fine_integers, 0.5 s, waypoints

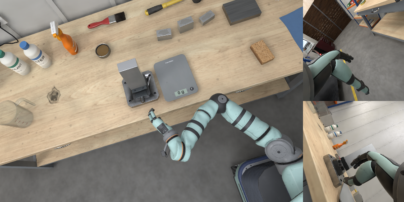R 610 -513 94, 2 -73 -68, 43 -61 67, 39, tips 13 14 105, 18 65 106, 3 65 105. L 478 -9 138, 0 0 -100, -100 0 0, 81, tips 13 10 103, 18 -89 104, 3 -90 105. Camera 554 -249 1105, 5 -31 -95, -95 27 -14
60997,-51330,9440,22663,5229,-1983,3855,1272,1360,10465,1777,6476,10561,343,6475,10537,47791,-891,13835,-22213,22209,58,8060,1268,1029,10332,1784,-8902,10426,340,-8952,10525

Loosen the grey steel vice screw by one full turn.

64679,-54037,7584,19769,-2026,2931,1664,1311,2484,10325,1776,5571,10427,345,5872,10466,47798,-899,13788,-22220,22209,42,8060,1268,1029,10332,1784,-8902,10426,340,-8952,10525
